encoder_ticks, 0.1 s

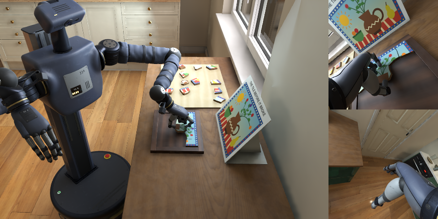R joints 110 78 -70 125 -91 95 -134, 420 -320 313, 0 0 -100, 100 0 0, 96, tips 15 -12 123, 21 106 124, 4 106 125, -13 107 122, -28 104 102. L joints 73 55 -87 122 39 -96 109, 499 258 29, 3 -3 -100, -75 -67 0, 27, tips 16 -19 107, 16 -77 107, 6 -45 63, -10 -42 56, -22 -42 51. Torso joints 593. Base. Camera 1071 -532 891, -51 60 -61, 77 64 -1
3298,2937,1257,3468,1015,3129,525,96,15,-12,123,21,106,124,4,106,125,-13,107,122,-28,104,102,2873,2670,1056,3432,2497,958,3293,27,16,-19,107,16,-77,107,6,-45,63,-10,-42,56,-22,-42,51,593,0,0,2048

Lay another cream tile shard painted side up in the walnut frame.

3298,2936,1257,3469,1015,3130,525,96,15,-12,123,21,106,124,4,106,125,-13,107,122,-28,104,102,2868,2673,1054,3428,2492,966,3292,12,16,-25,105,17,-70,106,6,-45,63,-10,-42,56,-22,-42,51,593,0,0,2048
